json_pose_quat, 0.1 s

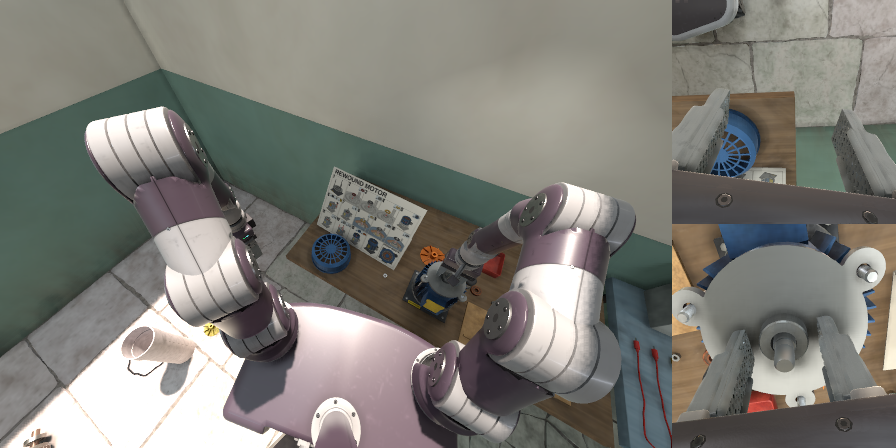R 387 -265 198, 0 -1 -100, 30 96 0, 50. L 270 378 297, 0 0 -100, 47 88 0, 80. Base. Camera 12 20 914, 55 16 -82, 27 -96 0
{"right": {"position": [0.387, -0.265, 0.198], "rotation": [0.002, 0.150, 0.989, -0.002], "gripper": 0.050}, "left": {"position": [0.270, 0.378, 0.297], "rotation": [0.002, 0.243, 0.970, 0.001], "gripper": 0.080}, "base": [0.000, 0.000, 0.000]}

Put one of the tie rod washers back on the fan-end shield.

{"right": {"position": [0.386, -0.265, 0.222]}, "left": {"position": [0.269, 0.378, 0.297]}}
